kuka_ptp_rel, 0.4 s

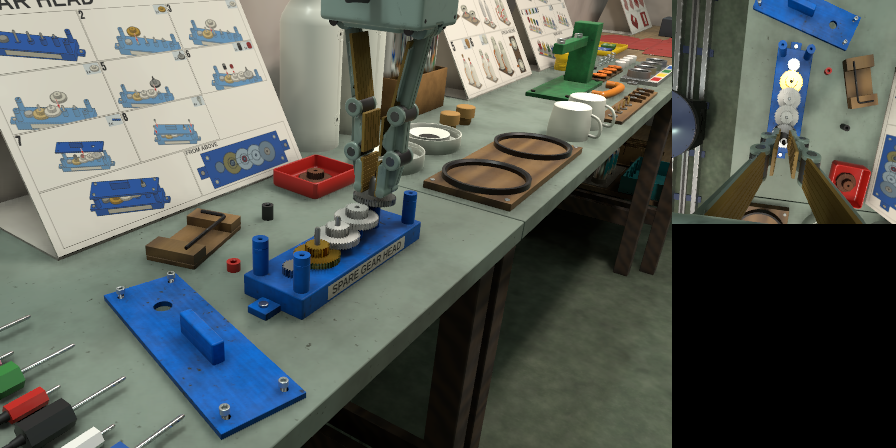R joints -15 57 97 0 26 -76, 816 218 91, 0 0 -100, 100 3 0, 15. Torso joints 233. Base. Camera 464 775 331, 53 -73 -42, -80 -60 4

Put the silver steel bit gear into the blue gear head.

PTP_REL {A1 -0.04, A2 0.01, A3 0.03, A4 -0.36, A5 -0.01, A6 0.38}
GRIP(7.7)
